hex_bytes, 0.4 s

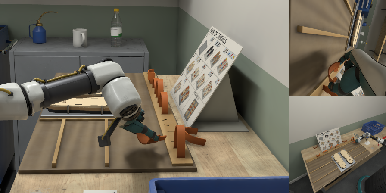R 16 461 1189, 66 63 41, -61 12 78, 35, tips 16 13 124, 15 82 125, 6 45 63, -10 41 57, -21 41 51. Base. Camera 525, 1 29 96, 100 -3 0

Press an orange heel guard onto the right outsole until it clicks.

735B726DD7DAB44973CA68008008008008008008008008007F78147F3800800800800800800
